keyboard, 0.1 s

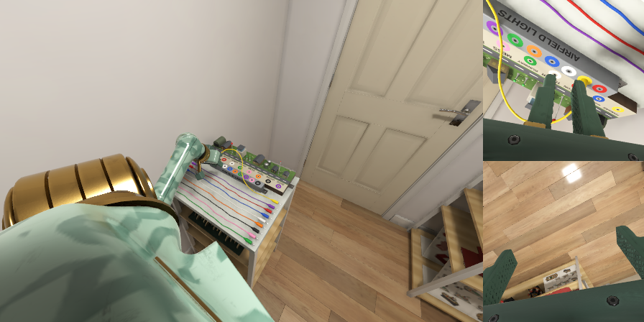R 449 201 -227, 0 100 0, -64 0 77, 110. L -103 519 557, 34 82 46, -92 19 34, 18. Base. Head 50 42. Camera 621, 0 67 74, 100 0 0

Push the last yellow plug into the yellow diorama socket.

L> d12 r2 s9 k5 q3 l1
